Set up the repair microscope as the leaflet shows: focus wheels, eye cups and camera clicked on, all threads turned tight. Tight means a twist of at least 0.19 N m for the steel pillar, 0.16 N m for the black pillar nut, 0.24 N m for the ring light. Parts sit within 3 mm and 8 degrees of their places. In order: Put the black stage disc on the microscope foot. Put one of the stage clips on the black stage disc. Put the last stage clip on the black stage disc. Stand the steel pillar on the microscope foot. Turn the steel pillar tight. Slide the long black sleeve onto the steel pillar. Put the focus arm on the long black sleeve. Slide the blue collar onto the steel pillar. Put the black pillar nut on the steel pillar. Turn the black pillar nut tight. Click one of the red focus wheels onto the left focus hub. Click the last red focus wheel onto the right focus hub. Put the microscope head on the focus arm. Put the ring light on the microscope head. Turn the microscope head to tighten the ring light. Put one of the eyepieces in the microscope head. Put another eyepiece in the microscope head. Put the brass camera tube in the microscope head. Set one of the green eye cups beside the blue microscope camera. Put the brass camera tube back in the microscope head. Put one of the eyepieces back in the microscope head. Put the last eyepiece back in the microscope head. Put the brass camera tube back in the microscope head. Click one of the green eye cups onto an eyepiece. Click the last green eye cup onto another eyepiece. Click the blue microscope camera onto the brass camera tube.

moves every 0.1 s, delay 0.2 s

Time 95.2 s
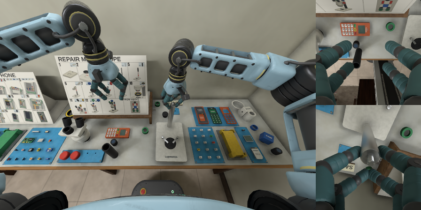C551 R519589330496600500403496478018t519485630i519519631m481505626r481495627e589538297 L460569324500600500600500499045t519531631i519470631m481470631r481530631e397530284 E500550

Re500495499
hold
hold
hold
Rt500516493i500473487m500483489r500517489
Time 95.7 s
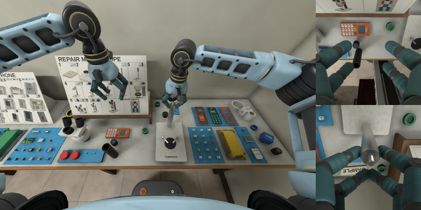C550 R519589330496600500400496498018t519485630i519519631m481505626r481495627e590537296 L460569325500600500600500499045t519531631i519470631m481470631r481530631e397530284 E500550

Rt500499500i500499500m500501500r500501500
Rt500498500i500502500m500502500r500498500
Rt500496500i500504500m500503500r500496500
Rt500494500i500505499m500509501r500489501
Rt500493501i500505500m500512503r500487503
Rt500496501i500502500m500512503r500488503
Ri500499500m500509502r500491502
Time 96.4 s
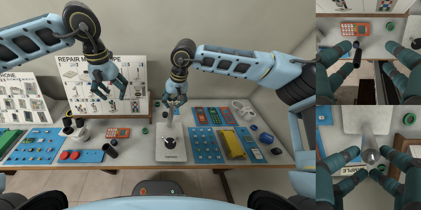C551 R520589330496600500400496497027t519480630i519524631m481510627r481490627e590536296 L460569324500600500600500499045t519531631i519470631m481470631r481530631e397530284 E500550

R499499498500492500500m500506502
R496499499500477500500r500497501
R494499498500459500500r500498501
R492500497501445500500
R491500495501436500500
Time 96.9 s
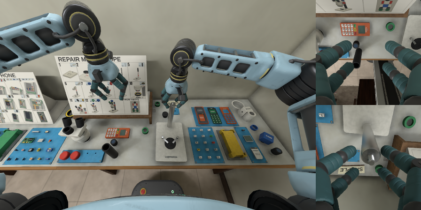C550 R519589330496600500401496487033t519476631i519525631m481523631r481477630e590537296 L460569324500600500600500499045t519531631i519470631m481470631r481530631e397530284 E500550

R492500493501432500500
R493499491500430500500
R495499489500430500500
R497499489500430500500
R499500488501430500500
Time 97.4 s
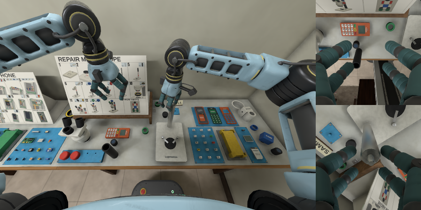C551 R515589328498600497453497412032t519476631i519525631m481524631r481476631e586539298 L460569324500600500600500499045t519531631i519470631m481470631r481530631e397530284 E500550

R502500488501431500500
R504500489500431500500
R506499490500431500500
R508500491500430500500e505501498
R509500493500430500500
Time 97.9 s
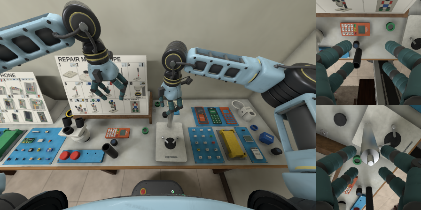C551 R515589323501600497554497416032t519476631i519525631m481524631r481476631e586542298 L460569324500600500600500499045t519531631i519470631m481470631r481530631e397530284 E500550

R510499495500430500500
R511499497500430500500
R511499499501430500500
R511500501501430500500
R510500503500430500500
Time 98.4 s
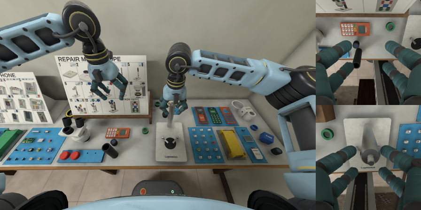C551 R519589321503600499600497508032t519476631i519525631m481524631r481476631e589543297 L460569324500600500600500499045t519531631i519470631m481470631r481530631e397530284 E500550

R509500506500431500500
R507500507500431500500
R505500507501443500500
R503499504501465500500
Re501497499
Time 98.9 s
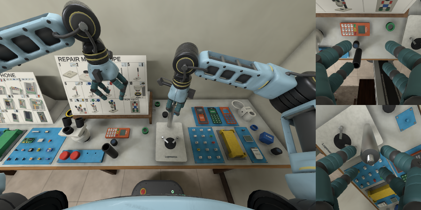C551 R523589323501600502541497591032t519476631i519525631m481524631r481476631e593545296 L460569324500600500600500499045t519531631i519470631m481470631r481530631e397530284 E500550

hold
hold
hold
hold
Rt500511500i500489500m500489500r500511500
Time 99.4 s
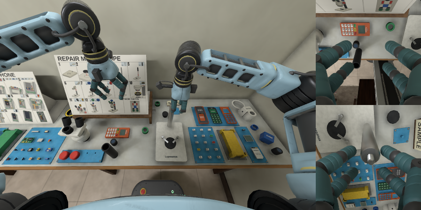C551 R523588324500600503511497599032t519476631i519525631m481524631r481476631e594544295 L460568324500600500600500499045t519531631i519470631m481470631r481530631e397529284 E500550

Rt500510497i500485495m500485495r500515495
Rt500503500i500497500m500496500r500504500
R500500498t500501500i500497499m500497500r500503500
Rt500517493i500474489m500479490r500521490
Rt500531482i500455470m500460471r500540471
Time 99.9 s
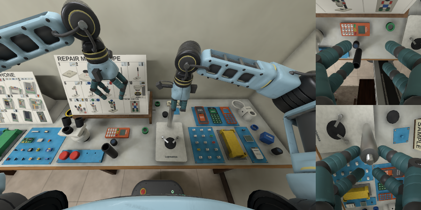C551 R523588324500600503512497599022t519482631i519520631m481514630r481486630e594544295 L460568324500600500600500499045t519531631i519470631m481470631r481530631e397529284 E500550

Rt500536475i500448455m500458460r500542460
Rt500533478i500450458m500464467r500536467
R500499498500508500500t500533479m500465468r500535468
R499499496500523500500i500450460r500535469
R497499493499541500500t500532480m500465469
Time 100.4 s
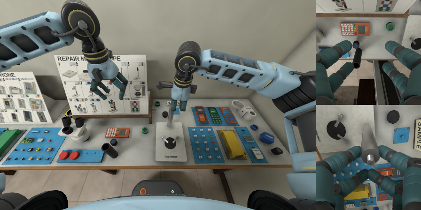C551 R523589324500600504512496599017t519485629i519519631m481504626r481495626e594544295 L460568324500600500600500499045t519531631i519470631m481470631r481530631e397529284 E500550

R495499492499556500500
R493499492499565500500i500451461m500466470r500534470
R491499493500568500500
R490499495500569500500
R490499497500570501500
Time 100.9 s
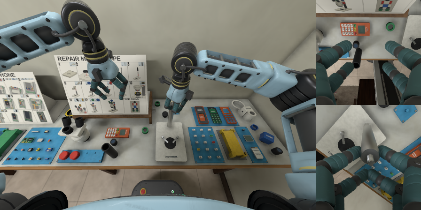C550 R521589322503600501575497566017t519485629i519519631m481504626r481495626e592544296 L460568324500600500600500499045t519531631i519470631m481470631r481530631e397529284 E500550

R490499499500570501500
R490499502500570501500e492493503
R491499504500570500500
R492499506500570500500
R494499507500570500500
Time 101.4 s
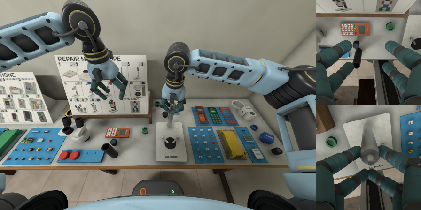C551 R517589321503600498594497466017t519485629i519519631m481504626r481495626e588543298 L460569324500600500600500499045t519531631i519470631m481470631r481530631e398530284 E500550

R496499509500570500500
R498499509501570500500
R501499510501570500500
R503499509501570500500
R505499509500570500500
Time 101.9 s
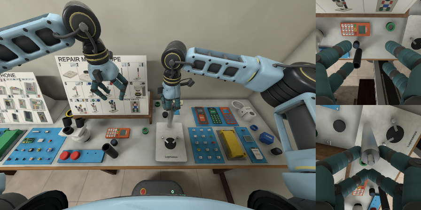C551 R515590325500600496515496401017t519485629i519519631m481504626r481495626e585541299 L460569324500600500600500499045t519531631i519470631m481470631r481530631e398530284 E500550

R507499507500570500500t500531481r500534471
R509499506500570500500e507493496
R510499504501569500500
R511499502501569500500
R509499500500557500500
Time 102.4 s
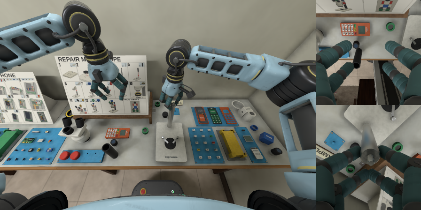C551 R517590329497600498420496440017t519485629i519519631m481504626r481495626e587539297 L460569324500600500600500499045t519531631i519470631m481470631r481530631e397530284 E500550

R506499499500535500500
hold
hold
hold
hold
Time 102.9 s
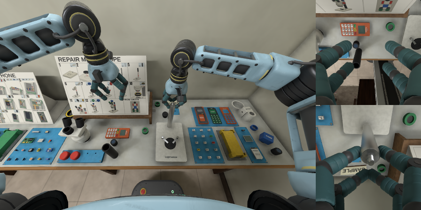C551 R519590330496600501400496498017t519485629i519519631m481504626r481495626e590537296 L460569324500600500600500499045t519531631i519470631m481470631r481530631e397530284 E500550

Rt500517492i500470485m500480487r500520487
Rt500499500i500499500m500499500r500499500
Rt500498500i500502500m500502500r500498500
Rt500497500i500504500m500504500r500497500
Rt500494500i500505499m500511501r500491501
Rt500493501i500505500m500513503r500488503
Rt500496501i500501500m500512503r500488503
Rm500509503r500491503
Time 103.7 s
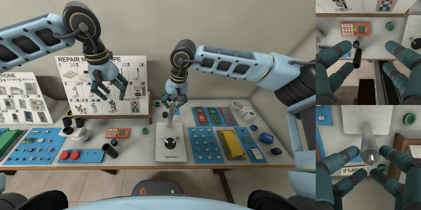C551 R519590330496600501400496498029t519479630i519524631m481512628r481488627e590537296 L460569324500600500600500499045t519531631i519470631m481470631r481530631e397530284 E500550

R499500499500491500500r500494502
R497500499500477500500
R494499498500459500500
R492499496500444500500m500501500
R491499495500435500500m500501500r500499500
